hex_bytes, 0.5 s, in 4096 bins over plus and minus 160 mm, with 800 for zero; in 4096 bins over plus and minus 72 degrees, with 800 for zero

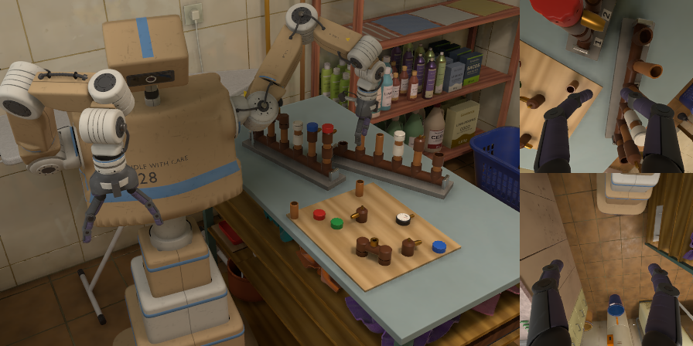R -306 710 933, 0 100 0, 94 0 35, 126, tips 0 -74 146, 0 74 147. L 287 861 1562, -2 99 11, 43 -9 90, 41, tips 0 29 146, 0 -28 146. Base. Camera 1826, -2 53 85, 100 4 0

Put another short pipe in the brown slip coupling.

8008008008008008000008008008008008008006E33DBA4384B6C35A1ABE800800800800800800800800800
